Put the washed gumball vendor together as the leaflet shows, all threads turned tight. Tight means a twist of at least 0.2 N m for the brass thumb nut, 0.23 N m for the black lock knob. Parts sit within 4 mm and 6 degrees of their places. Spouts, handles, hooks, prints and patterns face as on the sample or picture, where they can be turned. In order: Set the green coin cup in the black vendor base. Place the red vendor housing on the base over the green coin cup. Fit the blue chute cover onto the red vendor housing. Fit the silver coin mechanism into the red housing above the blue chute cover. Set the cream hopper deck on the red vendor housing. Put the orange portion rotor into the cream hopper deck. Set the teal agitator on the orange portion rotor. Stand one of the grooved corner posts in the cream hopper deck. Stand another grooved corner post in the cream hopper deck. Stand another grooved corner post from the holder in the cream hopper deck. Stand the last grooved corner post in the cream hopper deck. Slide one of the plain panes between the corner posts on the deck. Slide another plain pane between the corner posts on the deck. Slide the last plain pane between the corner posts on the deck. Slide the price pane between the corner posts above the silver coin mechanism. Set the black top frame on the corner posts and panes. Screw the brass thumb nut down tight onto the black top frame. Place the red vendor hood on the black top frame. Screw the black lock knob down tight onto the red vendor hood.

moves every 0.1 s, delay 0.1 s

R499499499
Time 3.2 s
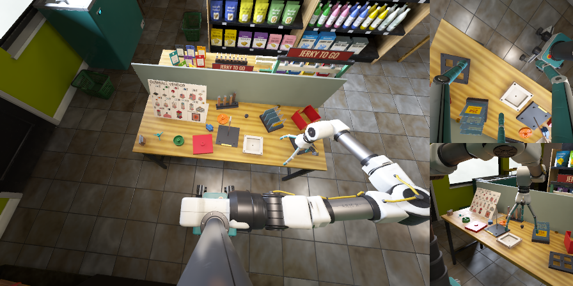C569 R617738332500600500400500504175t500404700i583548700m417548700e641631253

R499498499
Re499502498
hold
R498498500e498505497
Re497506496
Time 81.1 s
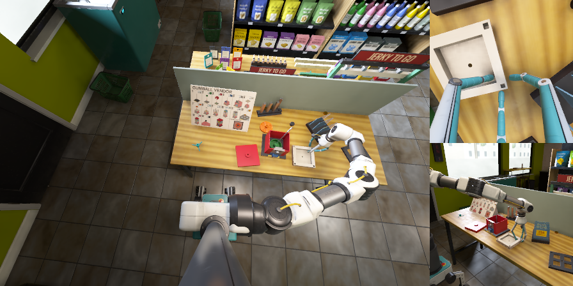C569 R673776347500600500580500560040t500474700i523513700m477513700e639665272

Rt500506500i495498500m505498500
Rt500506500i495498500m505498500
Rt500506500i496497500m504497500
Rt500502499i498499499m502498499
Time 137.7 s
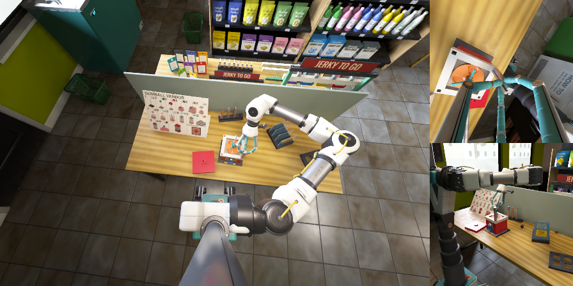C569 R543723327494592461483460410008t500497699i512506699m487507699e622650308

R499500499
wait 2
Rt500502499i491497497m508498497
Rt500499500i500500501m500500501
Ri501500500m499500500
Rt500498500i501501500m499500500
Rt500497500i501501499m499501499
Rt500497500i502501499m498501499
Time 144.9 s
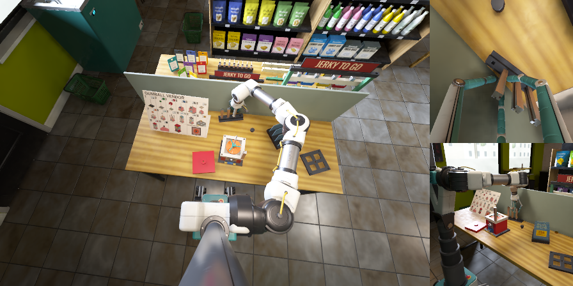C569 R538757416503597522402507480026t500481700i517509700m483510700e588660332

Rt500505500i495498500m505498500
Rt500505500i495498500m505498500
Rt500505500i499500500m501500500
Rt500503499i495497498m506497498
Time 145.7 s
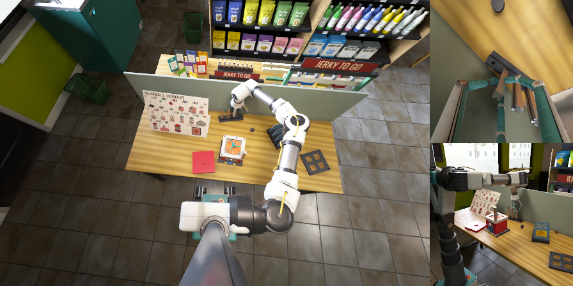C569 R538757416503598522402507480016t500487699i513507699m487507699e588660332

R502461487500493500500i489495496
R505458471499485500500t500506498
R509458455498476499500
R511461442497469499500e548480470
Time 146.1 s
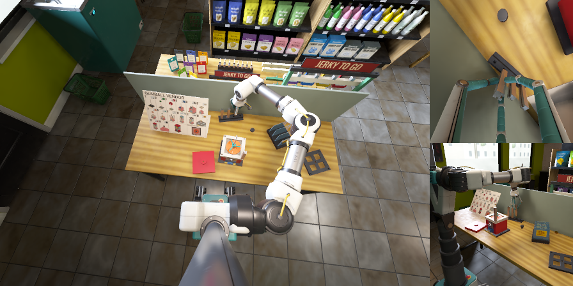C569 R539745412501598522404507472016t500487699i513507699m487507699e595653329

R512462437497465500500e549482465
R512463435497464500500e548484461
R512462434498463500500i488496496
R512463434499463501500
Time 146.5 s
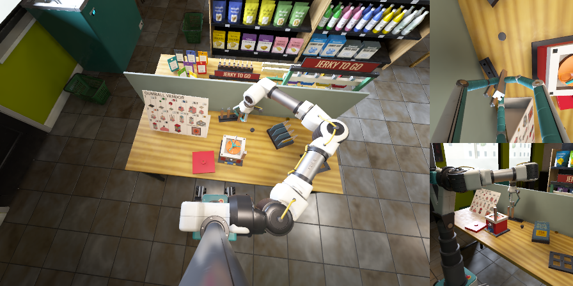C569 R543730388492598518427507432016t500487699i513507699m487507699e612646317

R512464434500463501500
R512471438500466501500
R509481445501470501500
R507494458500477501500
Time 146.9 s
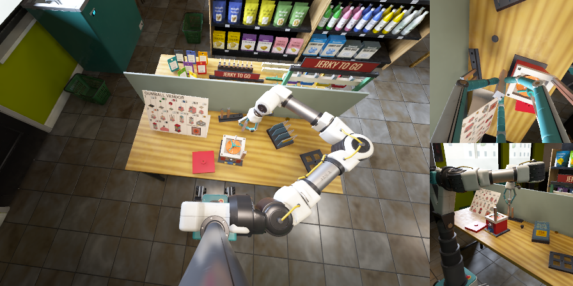C569 R547719365484598514463508407016t500487699i513507699m487507699e626644301

R504504473500485501500
R501507486499492501500m512496496
R499505494
R499502497
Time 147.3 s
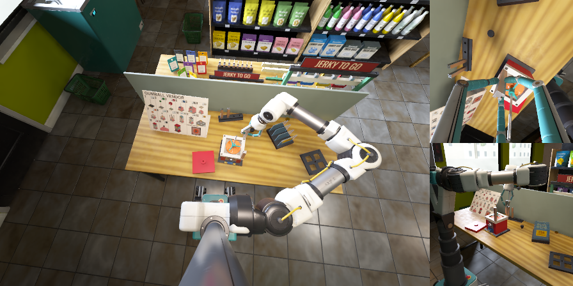C569 R548720356481597511480507402016t500487699i513507699m487507699e631646293

R499500498500499500500
hold
hold
hold
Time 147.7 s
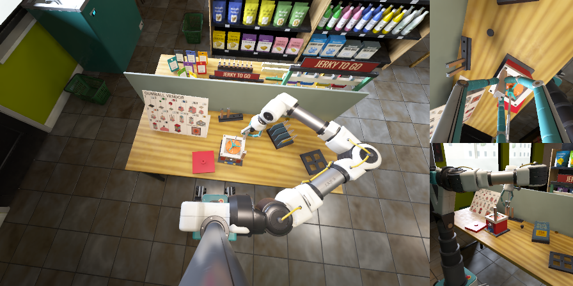C569 R548720355480597511481507402016t500487699i513507699m487508699e632646293

R498500501497500497500
R498501502495500495500
R497504503496500495500e492495513
R498506501
R499507499
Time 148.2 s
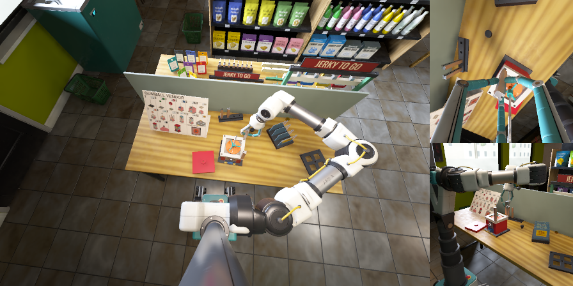C569 R548721356484598507482504402016t500487699i513507699m487508699e629645297

R499507498
R499505499t500505499i487497496m513495496
R499503499
hold
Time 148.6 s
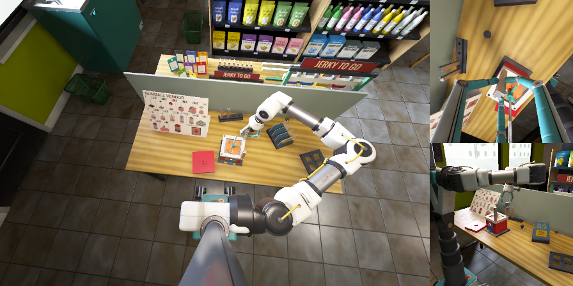C569 R548724356485599506481504402016t500487699i513507699m487508699e629646298

hold
hold
R499499499500499500500
R499499499501499500500
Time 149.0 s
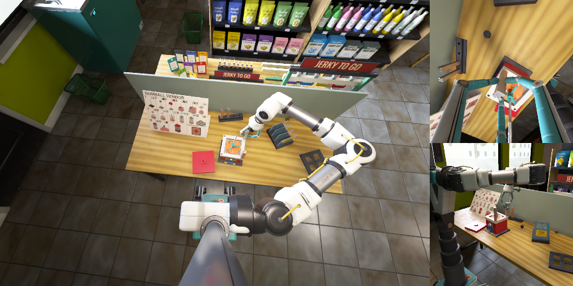C569 R548725356485599507481504402016t500488699i512508699m487508700e629646297

R499501499
R499503498
R499504498
R499504499i488495496m513496495
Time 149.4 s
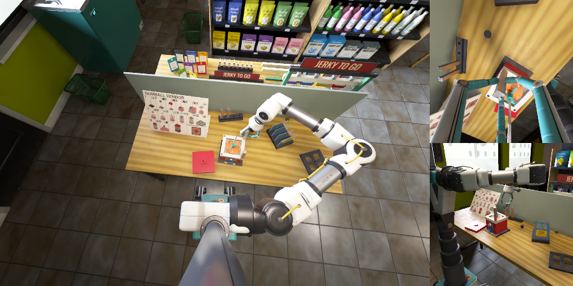C569 R548726356485599507482504402016t500488699i512508699m487508700e629647297

R499503499
hold
hold
hold
Rt500502499i494498498m506498498
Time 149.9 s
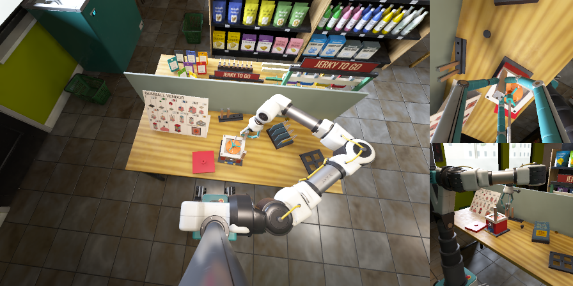C569 R548727356485599507482504402016t500488699i513508699m487508699e629647297

Rt500501500i500500501m500500501
Rt500499500i501500500m499500500
Rt500498500i501501500m499501500
Rt500497500i502501499m499501499
Rt500497500m498502500
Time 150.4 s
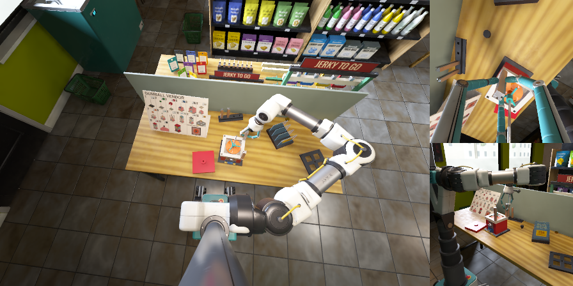C569 R548727356485599507482504402020t500486699i515509700m485509700e629647297

Rt500493500i505503500m495503500
Ri504502500m496502500
Rm498501500
hold
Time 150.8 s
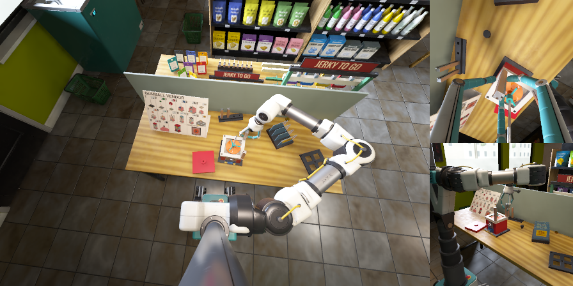C569 R548727356485599507482504402031t500478699i519511699m481512700e629647297

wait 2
R499493499
R499484499
R498470499
R498457499
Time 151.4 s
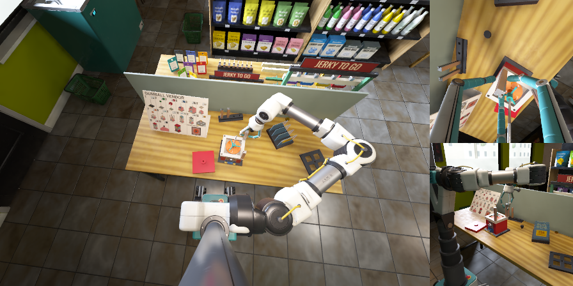C569 R548725356485599507482504402032t500478699i519511699m481511700e629647297

R495455505499502500500
R489462515499506499500e489484513
R481479528497510498500e478484527
R473494540497515498500
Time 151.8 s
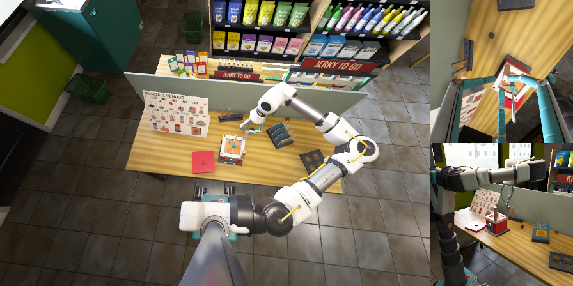C569 R546710359486599507478504403032t500478699i519511699m481511700e627641299

R469508547496517497500
R468519549497518497500
R468525548497518497500
R469526548498519497500
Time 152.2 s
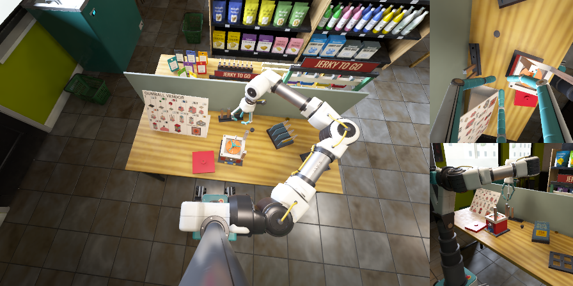C569 R537713376490599504459500409032t500478699i519511699m481511700e614638314

R469527547498519497500
R469527548498518497500
R469527548499518497500
R469527548499518497500
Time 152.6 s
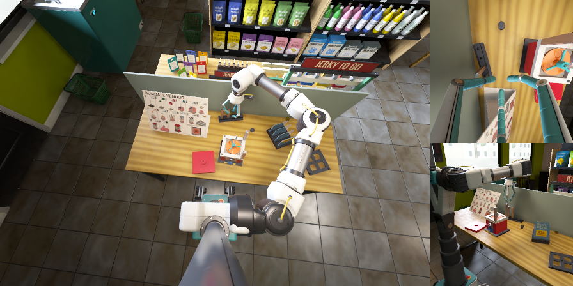C569 R528722391494600502441498419032t500478699i519511699m481511700e596642328

R470526545499517497500
R473525540500516497500
R478522532500513497500
R486519521501509498500
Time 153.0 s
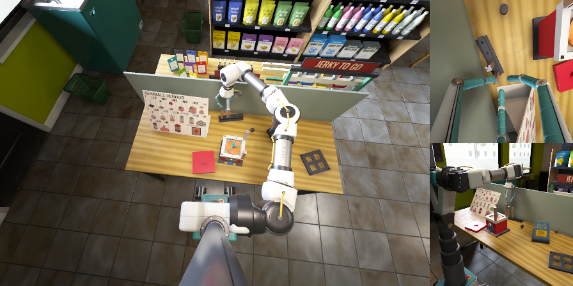C569 R517733409498600500423498436032t500478699i519511699m481511700e574649337

R492514511
R497508504501502499500
hold
hold
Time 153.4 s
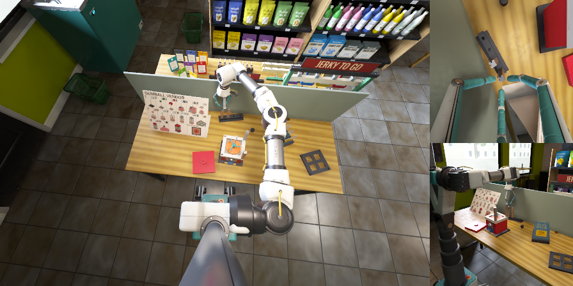C569 R515738414500600500420500440032t500478699i519511699m481511700e564653339

R499499499
hold
hold
R498506499
R498514499500501500500
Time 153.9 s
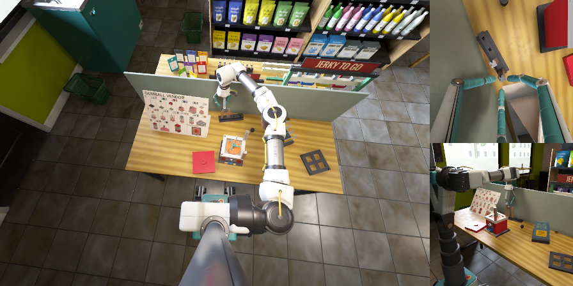C569 R515738414500600500420500441032t500478699i519511699m481511700e563653340

R498523499
R499526499
R499523498
R500517499
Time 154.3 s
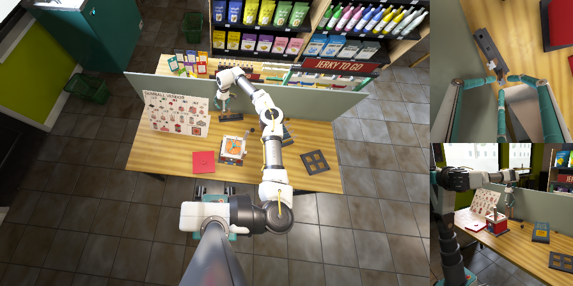C569 R514747414500600500419500441032t500478699i519511699m481511700e562657340

R500510498
R499505499
hold
hold
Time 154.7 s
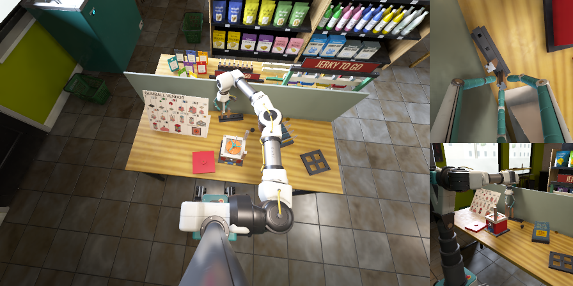C569 R514751414500600500419500441032t500478699i519511699m481511700e561660340

hold
Rt500502500i498499500m502498500
Rt500504500i496498500m504497500
Rm504497500
Rt500504500i496498500m504498500
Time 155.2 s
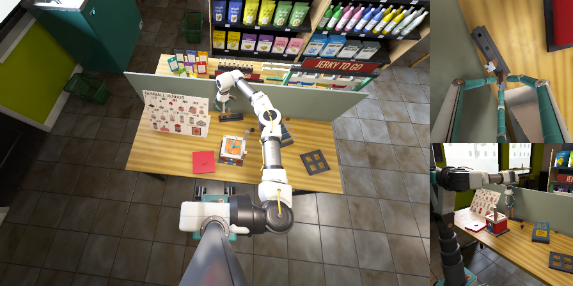C569 R514751414500600500419500441027t500480699i518510699m483510700e561660340

Rt500504500i496498500m504498500
Rt500504500i496498500m504498500
Rt500499500i496497500m501500500
Rt500503499i495497498m505497498
Rt500508497i491495496m510494496
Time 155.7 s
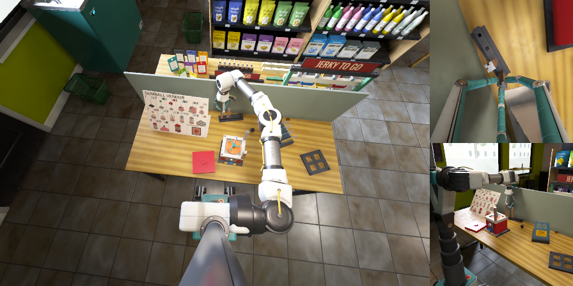C569 R514751414500600500419500441019t500484699i514508700m486508700e561660340

Rt500507498i495497497m507495497
R500497498
R500489498t500505499
R499479496
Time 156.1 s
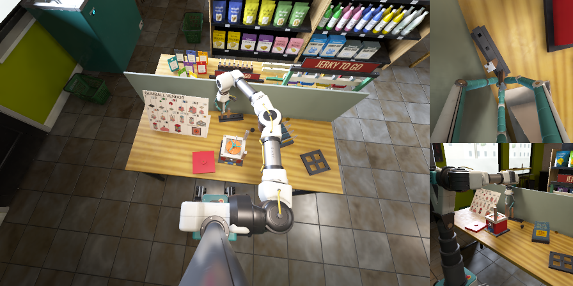C569 R514751414500600500419500441017t500485699i512507699m487508699e561660340

R499467488500501500500m506494498
R499461478500502500500
R499460465500503500500t500506498i495497498m507494497e532468494
R498462455500504500500t500507497i494496498m508493496e536469491
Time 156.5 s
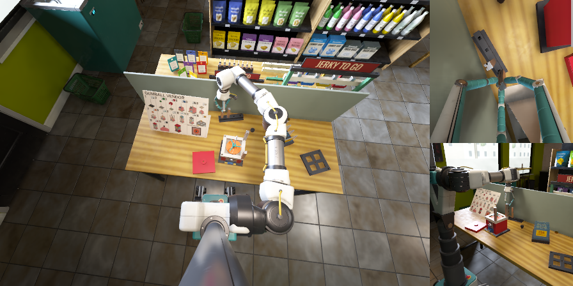C569 R515743412500600500419500442017t500484699i512507699m487508699e567654339

R498464448500505500500t500508497i493495498m509492496
R498464447499505500500
R498464447499505500500i493496498
R497464447499505500500
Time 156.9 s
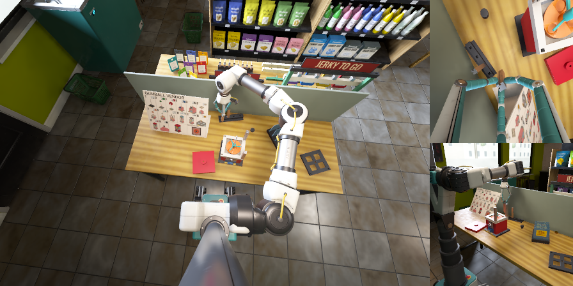C569 R514729394500600501415501447016t500485698i512507699m487507699e580643335

R497465447499505500500
R497466446499505500500
R498472444499506500500
R498478442499506500500
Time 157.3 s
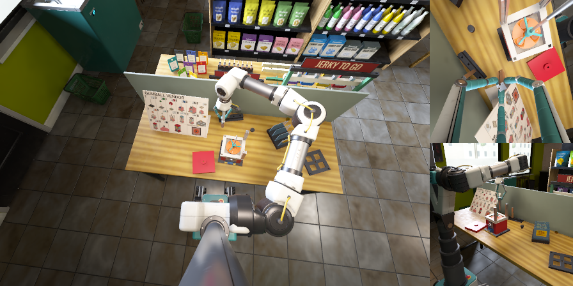C569 R513716375500600501412501452016t500485698i511507699m487507699e589634330

R498487440499506500500e518487487
R497493439498506500500
R497497438498506500500
R497498439499506500500
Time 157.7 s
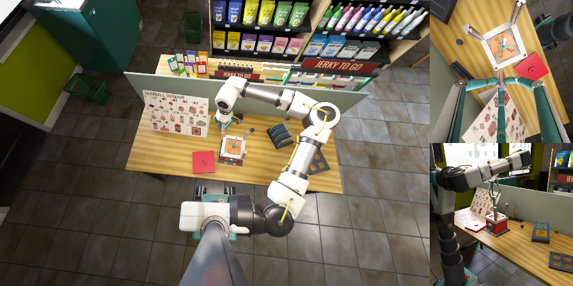C569 R512711354500600501409500459016t500485698i511507699m487507699e596629325

R498501445499505500500
R498503454499504500500t500507498i496497498m507492497
R498507470499503500500t500505499i497498499m505493498
R498508483
